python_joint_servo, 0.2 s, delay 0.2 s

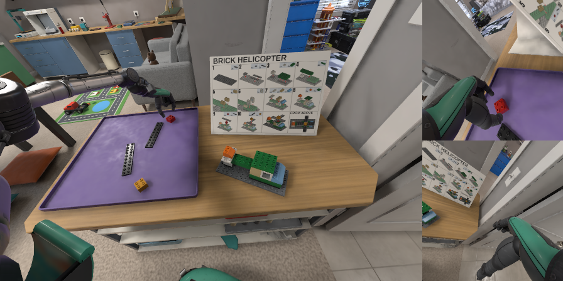R joints 76 79 -13 129 -89 107 -137, 390 -303 357, 0 0 -100, 100 -1 0, 96, tips 15 -12 123, 21 106 124, 4 106 125, -13 107 122, -28 104 102. L joints 113 59 -122 60 125 -40 -30, 653 463 60, -1 -1 -100, -96 28 1, 28, tips 15 -17 125, 15 -77 126, 7 -43 74, -10 -40 66, -21 -39 60. Torso joints 167. Base. Camera 180 33 459, 63 30 -71, 36 -93 -8
right.servo_j([1.334, 1.383, -0.226, 2.243, -1.555, 1.869, -2.392])
right.gripper.move(0.096)
right.move_thumb(0.015, -0.012, 0.123)
right.move_index(0.021, 0.106, 0.124)
right.move_middle(0.004, 0.106, 0.125)
right.move_ring(-0.013, 0.107, 0.122)
right.move_little(-0.028, 0.104, 0.102)
left.servo_j([1.978, 1.037, -2.123, 1.043, 2.190, -0.699, -0.530])
left.gripper.move(0.028)
left.move_thumb(0.015, -0.017, 0.125)
left.move_index(0.015, -0.077, 0.126)
left.move_middle(0.007, -0.043, 0.074)
left.move_ring(-0.010, -0.040, 0.066)
left.move_little(-0.021, -0.039, 0.060)
torso.move(0.167)
base.move(0.000, 0.000, 0.000)

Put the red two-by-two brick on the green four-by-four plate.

left.servo_j([1.963, 1.030, -2.126, 1.034, 2.182, -0.677, -0.511])
left.move_ring(-0.010, -0.040, 0.067)
left.move_little(-0.021, -0.040, 0.059)
